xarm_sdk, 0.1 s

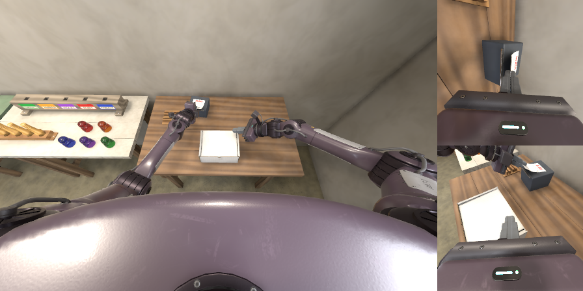R 541 -86 141, 35 74 -58, 90 -43 0, 0. L 721 140 109, 84 -13 -53, 52 -9 85, 0. Base. Head 0 62. Camera 122 -1 769, 47 0 -89, 0 -100 0
right.set_servo_cartesian([540.6, -85.8, 140.5, -179.7, -54.9, 64.5])
right.set_gripper_position(0)
left.set_servo_cartesian([720.7, 139.6, 109.4, 122.0, -0.2, 81.0])
left.set_gripper_position(0)
base.move(0.0, 0.0, 0.0)
head.move(0.1, 62.0)

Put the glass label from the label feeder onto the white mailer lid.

right.set_servo_cartesian([539.5, -86.0, 141.1, -179.8, -54.9, 64.6])
left.set_servo_cartesian([717.6, 140.9, 140.6, 121.9, -0.2, 81.0])
